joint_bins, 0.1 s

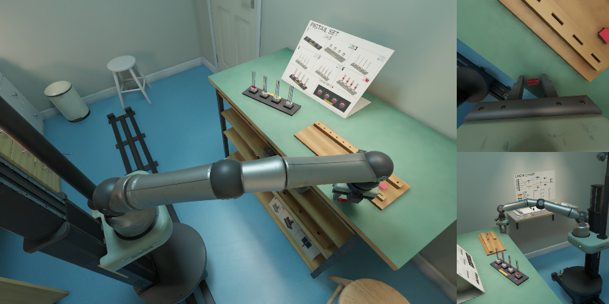R joints 38 65 27 37 -18 79 -68, 682 -337 16, 9 10 -99, 71 -71 0, 36. Torso joints 378. Base. Camera 223 -467 697, 26 58 -77, 87 -49 -8

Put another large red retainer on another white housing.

128 128 128 128 128 128 128 0 128 128 128 128
